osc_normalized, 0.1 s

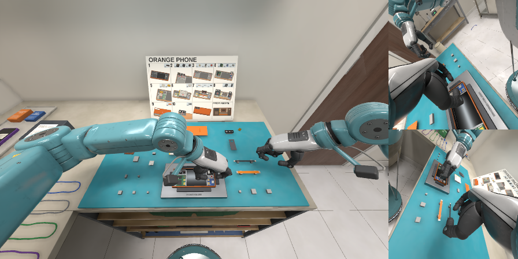R 385 -243 96, 0 0 -100, 41 91 0, 14, tips 18 27 106, 18 67 108, 6 43 74. L 350 -53 59, -2 0 -100, -5 100 0, 13, tips 18 -27 107, 18 -67 108, 7 -43 70. Base. Head 0 46. Camera 167 0 467, 70 0 -72, 0 -100 0

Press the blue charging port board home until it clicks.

[0.000, 0.000, 0.000, 0.000, 0.000, 0.000, 0.71, 0.000, 0.000, 0.000, 0.000, 0.000, 0.000, 0.000, 0.000, 0.000, 0.001, 0.001, 0.003, 0.000, 0.000, 0.000, 0.72, 0.000, 0.000, 0.000, 0.000, 0.000, 0.000, 0.000, 0.000, 0.000, 0.000, 0.000, 0.000, 0.000, 0.000]
